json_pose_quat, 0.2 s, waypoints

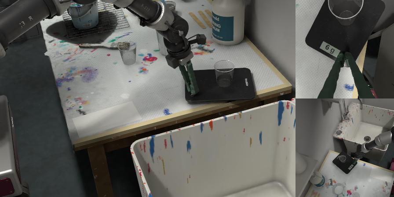R 703 261 44, 24 10 -97, 36 -93 0, 0. Camera 289 -914 979, 17 77 -61, 95 -29 -9
{"arm": {"position": [0.703, 0.261, 0.044], "rotation": [0.026, -0.975, -0.179, -0.130], "gripper": 0.000}}

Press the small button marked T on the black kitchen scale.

{"arm": {"position": [0.703, 0.260, 0.038]}}
